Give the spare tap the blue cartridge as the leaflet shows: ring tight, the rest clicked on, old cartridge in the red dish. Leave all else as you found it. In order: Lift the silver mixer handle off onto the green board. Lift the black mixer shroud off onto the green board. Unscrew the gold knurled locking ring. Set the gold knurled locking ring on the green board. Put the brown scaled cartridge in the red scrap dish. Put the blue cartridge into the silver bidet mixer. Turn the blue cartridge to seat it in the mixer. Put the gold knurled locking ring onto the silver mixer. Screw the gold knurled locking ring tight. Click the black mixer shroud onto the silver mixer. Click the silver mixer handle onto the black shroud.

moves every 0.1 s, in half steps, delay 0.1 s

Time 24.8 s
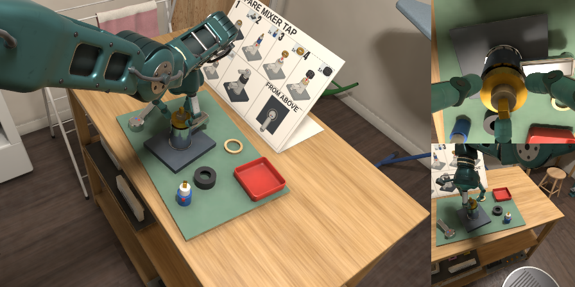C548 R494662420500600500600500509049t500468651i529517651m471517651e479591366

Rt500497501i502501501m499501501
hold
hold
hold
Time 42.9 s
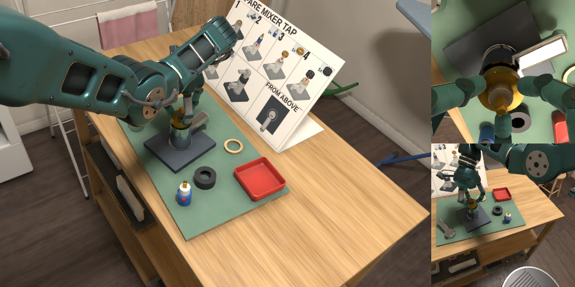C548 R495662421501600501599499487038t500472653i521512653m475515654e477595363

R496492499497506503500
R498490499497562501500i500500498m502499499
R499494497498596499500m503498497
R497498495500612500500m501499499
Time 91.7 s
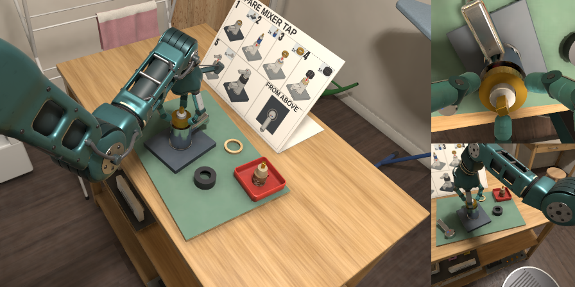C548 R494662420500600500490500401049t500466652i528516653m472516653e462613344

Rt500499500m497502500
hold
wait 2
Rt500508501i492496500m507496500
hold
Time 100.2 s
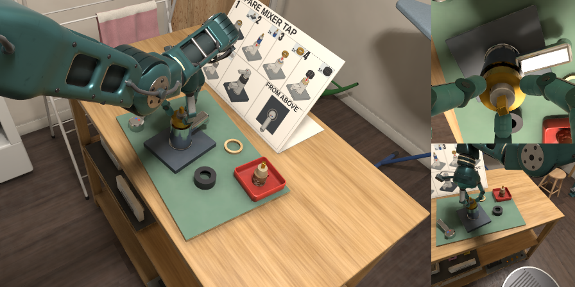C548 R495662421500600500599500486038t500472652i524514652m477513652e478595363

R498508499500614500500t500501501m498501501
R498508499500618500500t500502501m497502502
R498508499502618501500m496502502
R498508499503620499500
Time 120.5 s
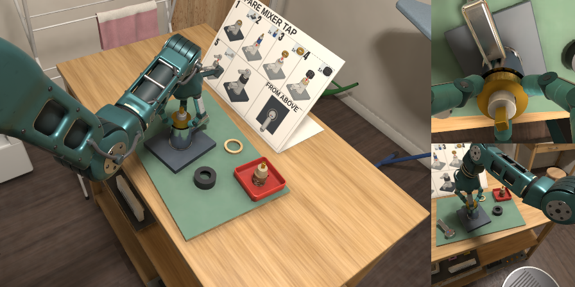C548 R495666421500600500487500401041t500472651i525514652m474515652e463612344

hold
hold
Rt500515494i480489490m520489491
R498500499500502500500t500499500i499500500m501500500
Ri501500500m499500500
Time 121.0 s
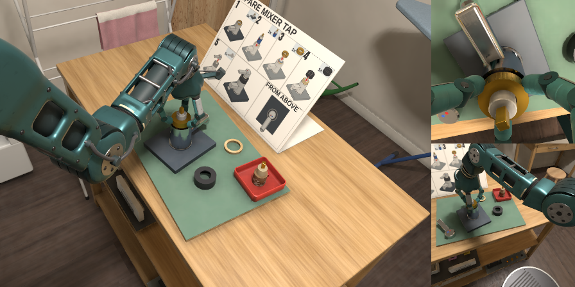C548 R495666421500600501482500402042t500471651i526515652m474515652e462613344

R498500499498506499500t500498500m499501500
Rt500499500i500500499m499501500
R500496500t500498500i501500500m498501500
R500474500t500491500i508505499m493504500
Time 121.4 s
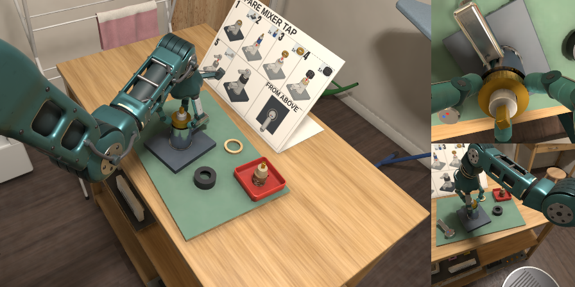C548 R494666420500600500480500402047t500468652i528516652m472516652e462613344

R501452496t500484500i515508499m488507500
R510444482500502500500t500488501i512507500
R522454465500504500500i507504500
R534492444500506500500i501501500
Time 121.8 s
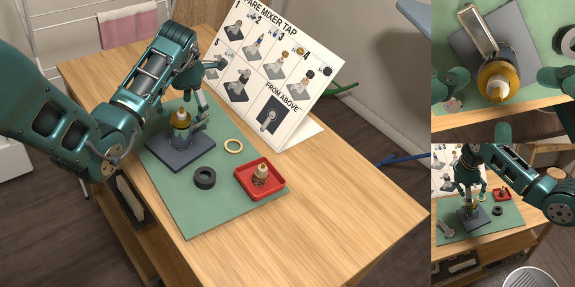C548 R495657418500600500479500402074t500454652i540523652m462522652e462613344

R544532428500508500500
R547558423499510502500
R545566424500510500500
R541574431498508499500
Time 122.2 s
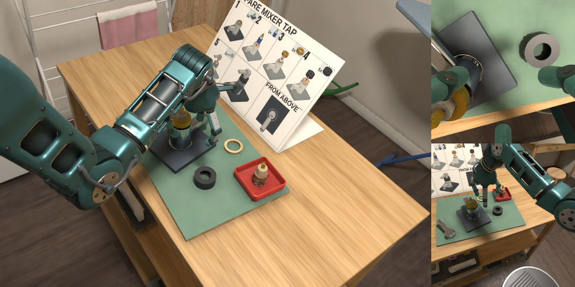C548 R504664404499600501473500404076t500454653i540523652m460523652e462616335

R536578440498508499500
R526574458500508500500
R515562473501506498500
R508536488
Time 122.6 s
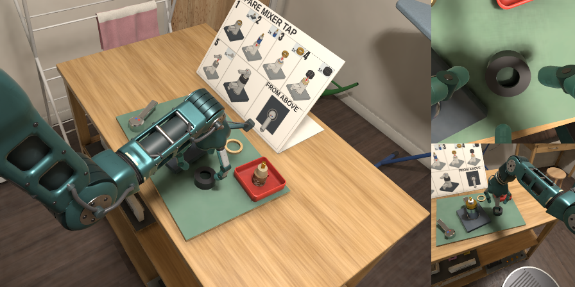C548 R511679393499600500468500405076t500454653i540523652m460523652e461618328

R503512497
hold
hold
R499516502t500505500i496498501m504498501
R499532502500502500500
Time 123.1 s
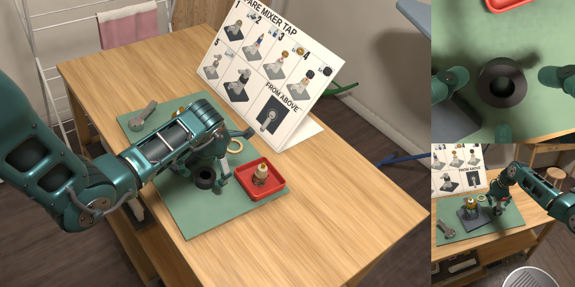C548 R511682392500600500467500405076t500454653i540523652m460523652e460618327

R500536500t500505500
R502528501500500500500t500506500i496497500m504497500
R500516500t500506500i495497500m505497500
R500506500t500506500i495497500m505497500
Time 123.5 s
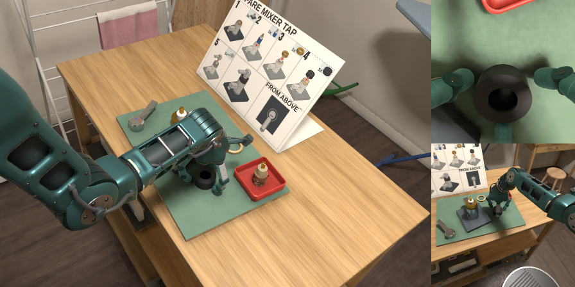C548 R511689392500600500467500406066t500460653i536521653m464521653e461618328

Rt500506500i495497500m505497500
Rt500506500i495497500m505497500
Rt500506500i495497500m505497500
Rt500505498i494496498m506496498
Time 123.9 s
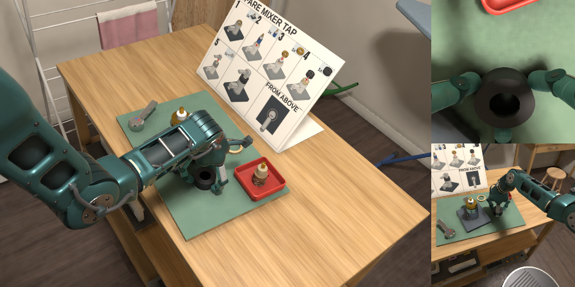C548 R512689392500600500467500406053t500467653i531518653m469518653e461618328

Rt500514495i482490493m518490493
Rt500522490i472484486m528484486
Rt500525489i469482484m530483484
hold
R500496500t500523490
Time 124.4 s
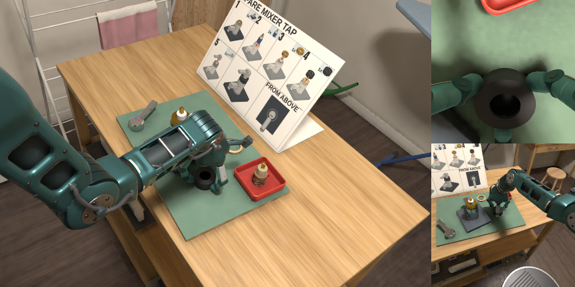C548 R511689392500600500467500406049t500469652i530517652m471517652e461618328

R499472502500492500500
R496444505500484500500
R491418514500476500500
R485404527500470500500
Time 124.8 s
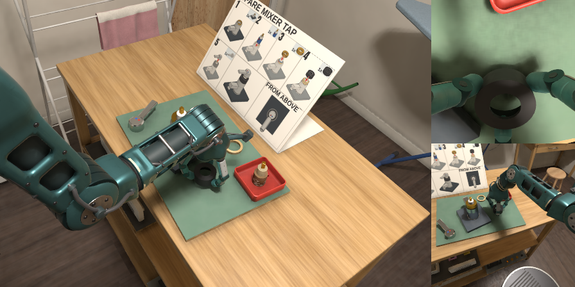C548 R511684392500600500472500404049t500470652i530517652m471517652e461618328

R479400541500468500500
R469406551499468502500
R464412562499468502500
R459420569499468502500
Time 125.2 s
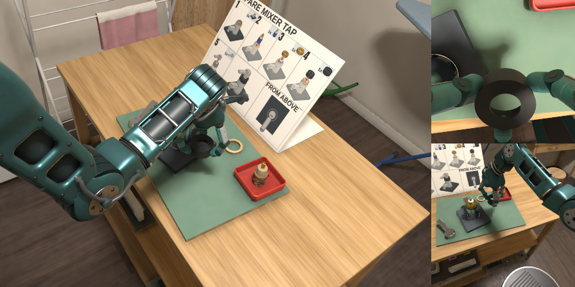C548 R507664400501600501493501400049t500470652i530517652m471517652e463617332

R455434576497468501500
R453450577499468502500
R461484563500474500500
R474514544500480500500
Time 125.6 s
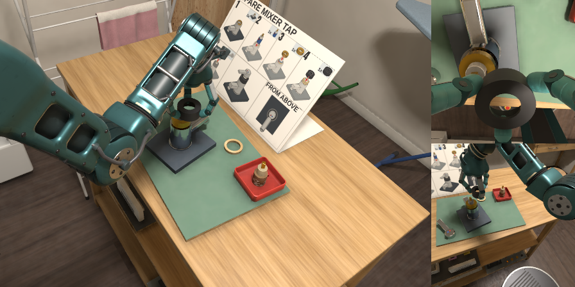C548 R498650415500600500517500401049t500470652i530517652m471517652e467611344

R485520520
R496508507502496501500
hold
hold
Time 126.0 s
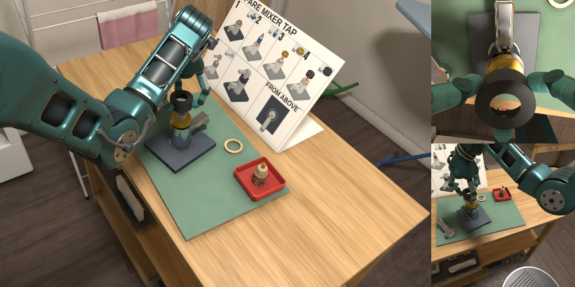C548 R494652421500600499526499403049t500470652i530517652m471517652e466610348

hold
R502506501
R502518501
R500530500
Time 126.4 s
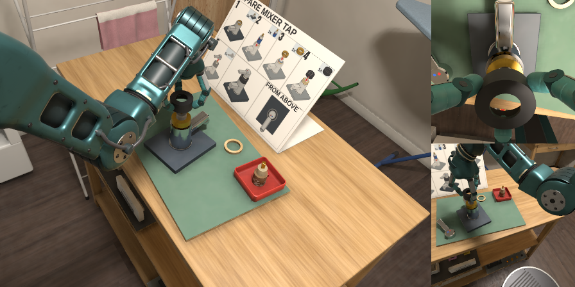C548 R494653421500600500526500403049t500470652i530517652m471517652e467610348

R500536500
R500536500i469484485m530484485
R500532500i469484485m530484485
R500524500i469484485m530484485
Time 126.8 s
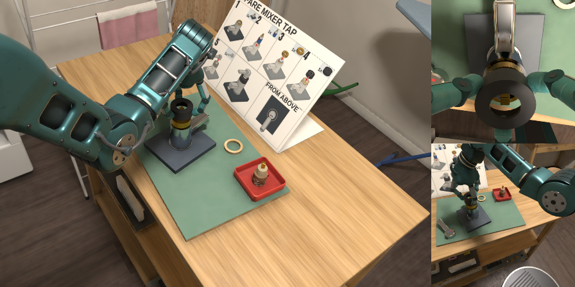C548 R494659421500600500526500403049t500470652i530517652m471517652e466610347

R500514500i469484484m530484484
Ri469484484m530484484
Rt500522491i469484485m530484485
Ri469484485m530484485
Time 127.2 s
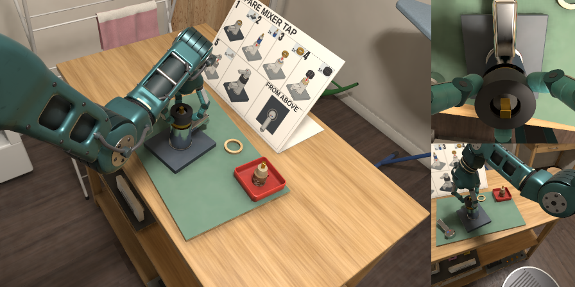C548 R494663421500600500526500403049t500469652i529517652m471517652e466610347

R501502498i469484485m530484485
R500510500i469484485m530484485
R500520500i469484485m530484485
R500522500i469484485m530484485
R500520500i469484485m531484485
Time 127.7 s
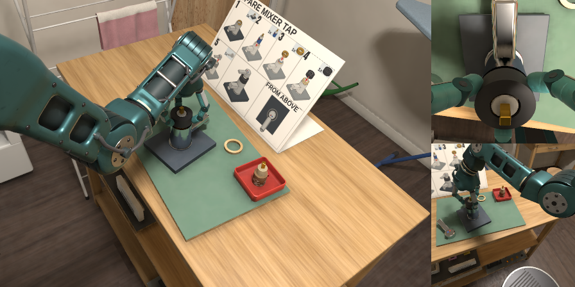C548 R494666421500600500526500403049t500469652i529517652m471517652e466611347

R500512500i469484485m531484485
Ri469484485m530484485
R500508500i469484485m531484485
Ri469484485m531484485
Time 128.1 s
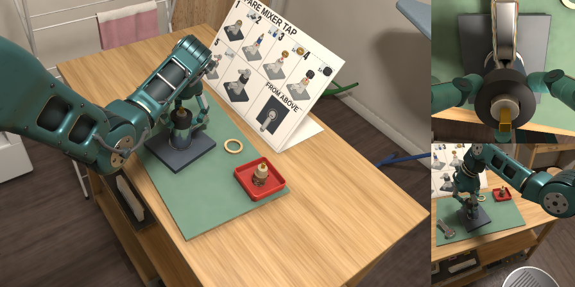C548 R494667421500600500526500403049t500470652i529517652m471517652e466610347

Rt500520492i472486487m528486487
R500504500t500514495i479490492m521490492
R500502500t500510497i484493495m516493495
R500500500t500507498i487495496m513495496
R500498500t500505499i490497497m510497497
R500496500t500504499i491497498m509497498
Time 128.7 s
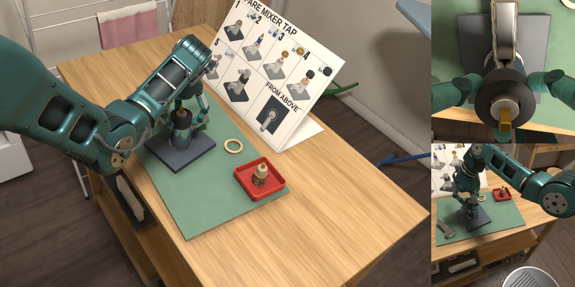C548 R494666421500600500526500403050t500469652i530517652m471517652e466611347

Rt500503499i493498498m507498498
R500496500t500503499i493498498m506498498
Rt500502499i494499498m506499498
Ri495499499m505499499
Ri495499499m505499499
Rt500501500i496499499m504499499
R500496500500502500500i499500500m501500500
R500498500500504500500t500499500i501500500m499500500
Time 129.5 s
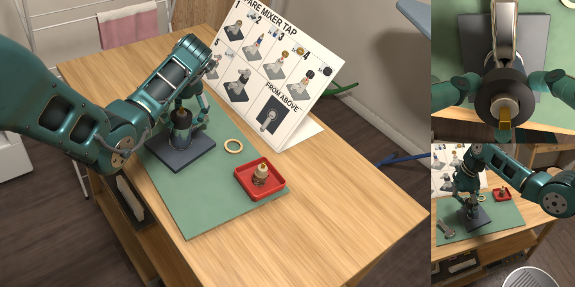C548 R494666421500600500526500403052t500467653i531518653m470517653e466611347

R500498500500500500500t500499500
R500496500500496500500t500498500i502501500m499501500
R500476500500494500500t500497500i502501500m498501500
R498452499500494500500t500493500i505503500m495503500
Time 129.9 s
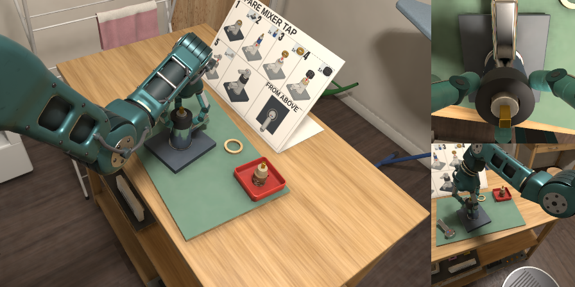C548 R494665421500600500526500404056t500466653i532519653m468518653e466611347

R495426503500492500500t500493500i504502500
R485416508499490502500
R455442522499490502500
R426486535500490500500
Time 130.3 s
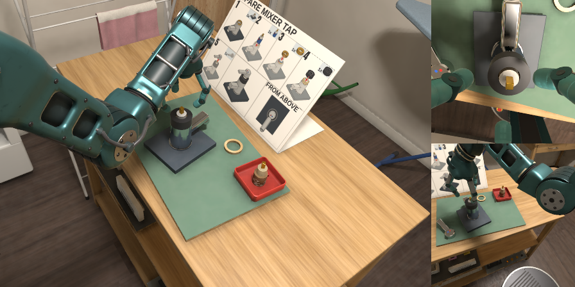C548 R492650422500600501532501405067t500458653i536521653m464521653e467609349

R414526540498488499500
R418548541498488499500
R425564537500490500500
R435572532502490501500
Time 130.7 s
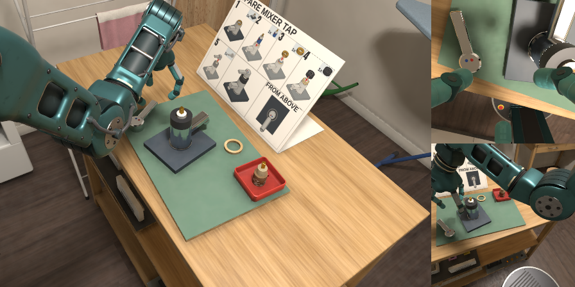C548 R475656430500600499540499408067t500458653i536521653m463521653e461609353

R446582525502490501500
R455586522502488501500
R471582514502490501500
R485568508502492501500
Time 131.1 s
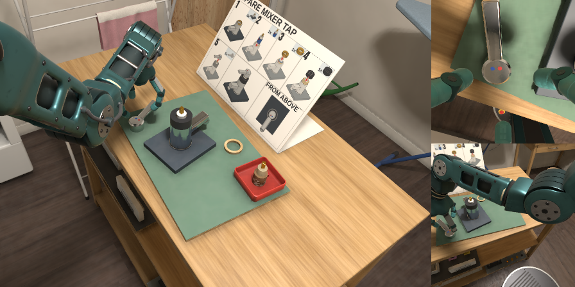C548 R464673435500600499547499412067t500458653i536521653m463521653e457607356

R495540503
hold
hold
R501500498
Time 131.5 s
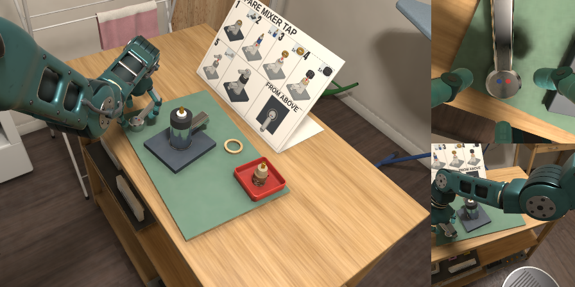C548 R463680436500600500549500413067t500458653i536521653m463521653e457606359

R500504500t500503500i497498500m503498500
R499522502500496500500t500505500i495497500m505497500
R499540502500492500500t500505500
R503544499t500506500i495497500m505497500
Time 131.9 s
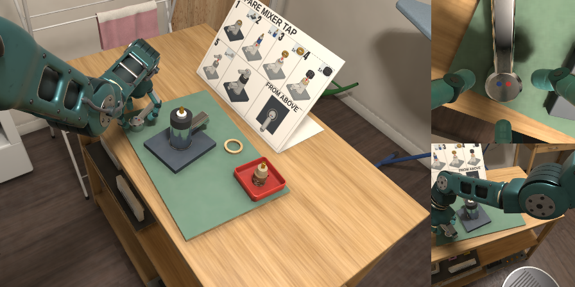C548 R463683436500600500551500414060t500461653i533519653m466519653e457605360

R503538499t500506500i495497500m505497500
R500522500t500506500i495497500m505497500
Rt500506500i495497500m505497500
Rt500506500i495497500m505497500
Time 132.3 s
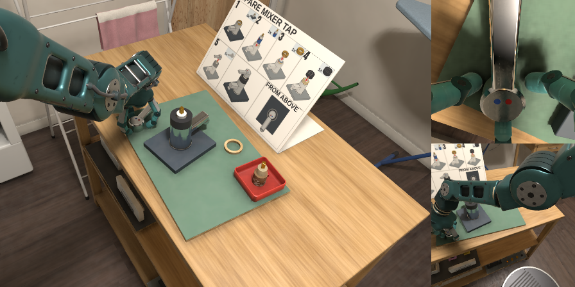C548 R463690436500600500552500415047t500468653i528516653m472516653e458601364

Rt500506500i495497500m505497500
Rt500506500i495497500m505497500
Rt500502499i498499499m502499499
Rt500510496i487493494m513493494
Rt500519491i477486487m523487487
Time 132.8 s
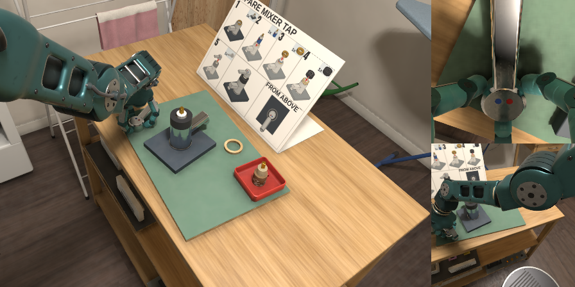C548 R463689436500600500552500415039t500473653i524514653m476514653e458601364

Rt500525488i470483482m530483482
hold
hold
R502470501500504500500m528484484
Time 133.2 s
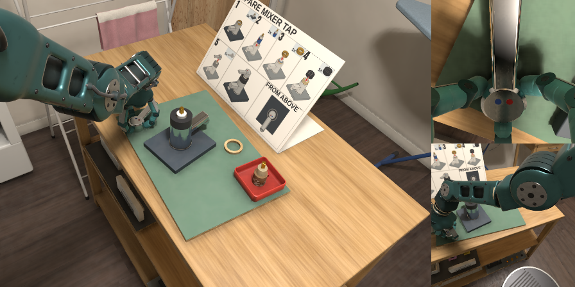C548 R463690436500600500552500415035t500475652i523513652m477513652e458601364

R505440497500508500500
R518414491500512500500
R531402482500514500500
R545398478500516500500
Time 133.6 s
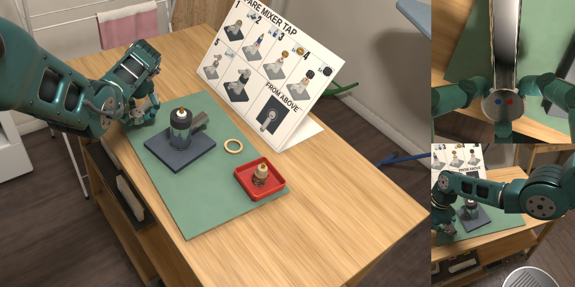C548 R464679435500600500548500412035t500475652i523513652m477513652e457606357

R555404473500516500500
R566414470500516500500
R574422465498516499500
R582434461498516499500
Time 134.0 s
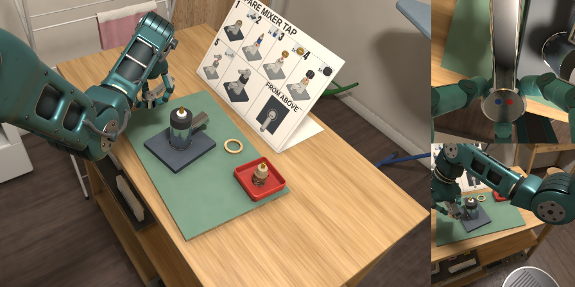C548 R475660430500600501538501407035t500475652i523513652m477513652e460610351

R584450459498516499500
R572484466498514499500
R550514476500510500500
R524522489500506500500
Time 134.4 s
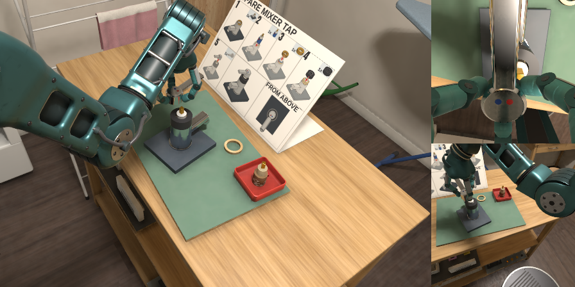C548 R491650422500600500527500404035t500475652i523513652m477513652e466610349

hold
hold
hold
R500500500500498500500
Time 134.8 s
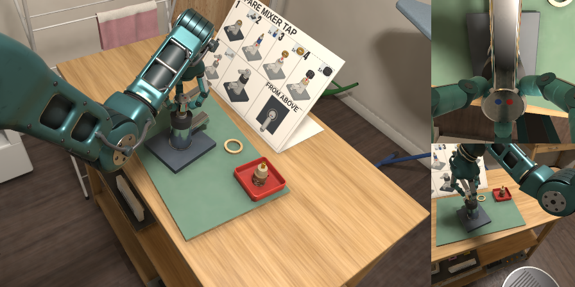C548 R494653420500600500524500403035t500475652i523513652m477513652e466610347

R501504503500496500500
R501510503
R499514502
R498512499
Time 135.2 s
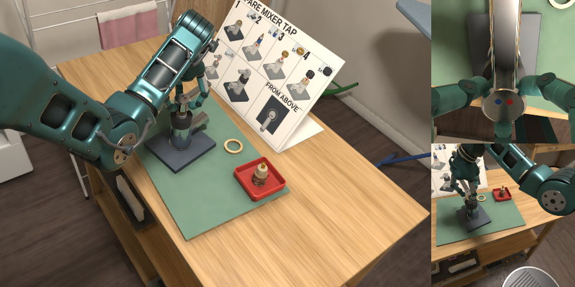C548 R494654421500600500526500403035t500475652i523513652m477513652e467610348

hold
hold
hold
R500512500
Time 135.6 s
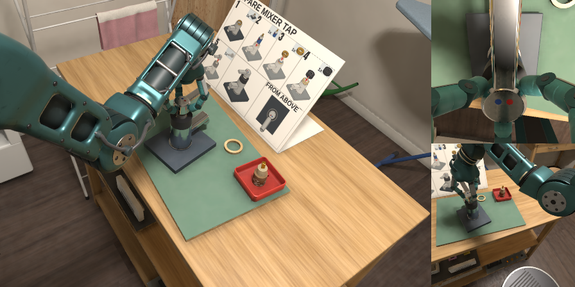C548 R494655421500600500526500403035t500475652i523513652m477513652e466610347

R500522500
R500518500
hold
hold
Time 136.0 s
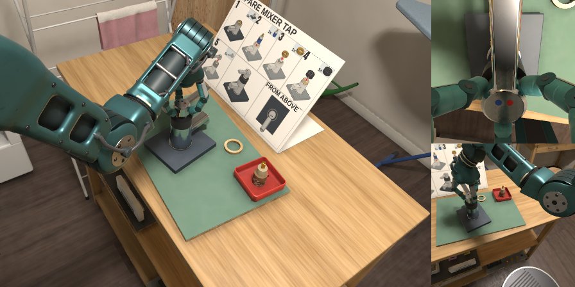C548 R494657421500600501526501403035t500475652i523513652m477513652e466610347

hold
R499504502t500517492i478487488m522488489
R499500502t500513495i483490492m517492493
R499498502t500510496i487492494m513494495
R499496502t500508497i490494496m510496497
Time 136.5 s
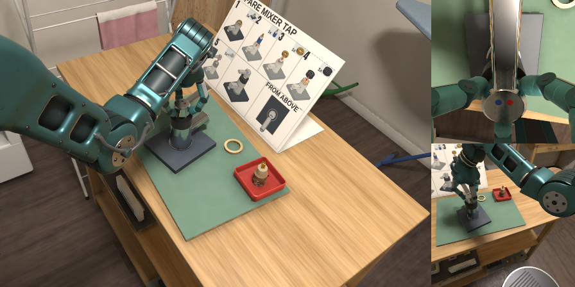C548 R494657421500600500526500403036t500475652i523513652m477513652e466610347

Rt500506498i491495497m508497497
R499494502t500505499i493496498m507498498
Rt500504499i494496498m506498498
Ri494497498m505499499
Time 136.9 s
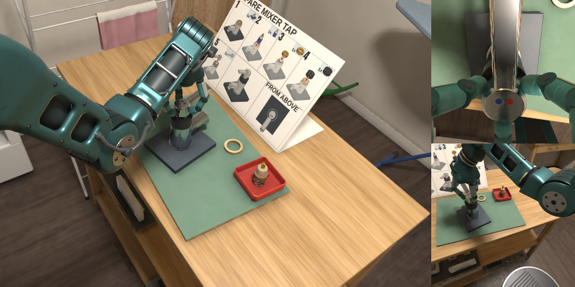C548 R494657421500600500526500403038t500474653i524514653m476514653e466610347

Rt500503498i495497498m504499498
Rt500503499m504499499
R500498500t500502499i496498499m503499499
R500498500500502500500t500501500i499499500m501500500
R500498500500504500500t500499500i501500500m499500500
R500498500500502500500t500499500
R500496500500498500500t500498500i502501500m499501500
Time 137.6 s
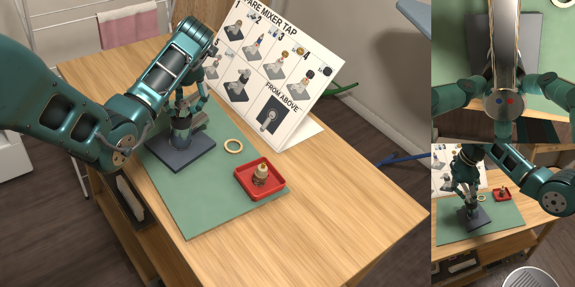C548 R494656421500600500524500403040t500473653i525515653m475515653e466610347

R500476500t500497500i502501500m498501500
R499450496t500494500i505503500m495503500
R489430476t500489500i509505500m491505500
R480422452t500485500i512507499m488507499
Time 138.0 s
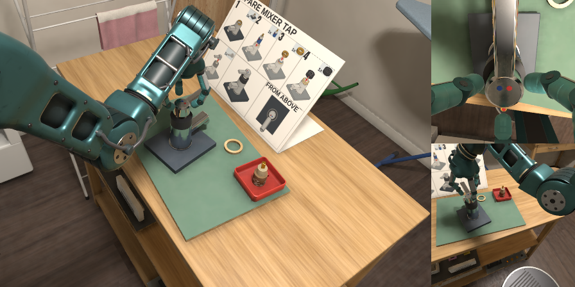C548 R494649420500600501525501403048t500468653i529517653m472516653e467610348

R471424432t500483500i515508499m486508499
R468432427t500482500i516509500m484509500
R472448435t500482500i516510500m484509500
R480466452t500482500i517510500m483510500
